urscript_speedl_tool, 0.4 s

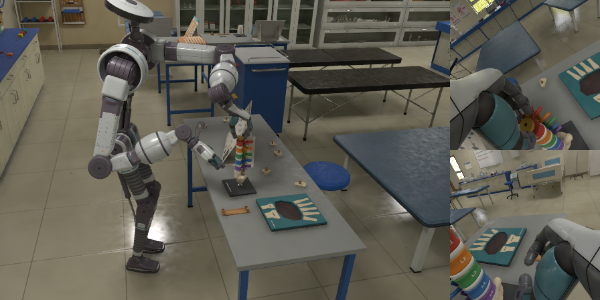R 19 1035 1817, 67 71 21, 29 1 -96, 7, tips 24 39 134, 27 78 136, 9 54 92. L 105 890 1871, -1 100 -1, -95 -1 -30, 30, tips 21 -33 153, 34 -83 154, 9 -83 154. Base. Camera 1210, 2 46 89, 100 -3 0

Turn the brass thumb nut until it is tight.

speedl(in_tool([0.000, 0.000, 0.000, 0.00, 0.00, 0.00]), a=5) # right
rq_move(239) # right
set_thumb([0.000, 0.000, 0.000]) # right
set_index([0.000, 0.000, 0.000]) # right
set_middle([0.000, 0.000, 0.000]) # right
speedl(in_tool([-0.001, -0.001, 0.001, 0.02, 0.00, -0.08]), a=5) # left
rq_move(191) # left
set_thumb([0.000, 0.000, 0.000]) # left
set_index([0.000, 0.000, 0.000]) # left
set_middle([0.000, 0.000, 0.000]) # left
set_base([0.000, 0.000, 0.000])
